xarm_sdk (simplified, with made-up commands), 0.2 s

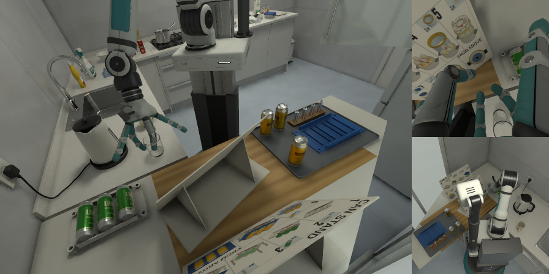R 590 -35 237, 38 25 -89, -49 -76 -42, 42, tips 0 -27 147, 112 -36 130, 18 25 146, -17 24 147, -113 -37 129. Camera 942 301 637, -69 -28 -67, -26 96 -13
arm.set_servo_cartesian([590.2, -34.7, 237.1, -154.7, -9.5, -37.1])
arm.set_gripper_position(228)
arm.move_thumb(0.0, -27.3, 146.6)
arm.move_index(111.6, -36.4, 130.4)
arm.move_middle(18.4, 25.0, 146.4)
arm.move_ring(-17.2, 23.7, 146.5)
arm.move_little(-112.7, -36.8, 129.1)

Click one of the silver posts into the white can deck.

arm.set_servo_cartesian([554.8, 5.7, 253.3, -157.0, -9.2, -32.8])
arm.set_gripper_position(164)
arm.move_thumb(0.0, -23.0, 146.5)
arm.move_index(113.0, -36.9, 129.4)
arm.move_middle(13.2, 18.6, 146.3)
arm.move_ring(-14.1, 19.7, 146.3)
arm.move_little(-112.5, -36.8, 129.5)
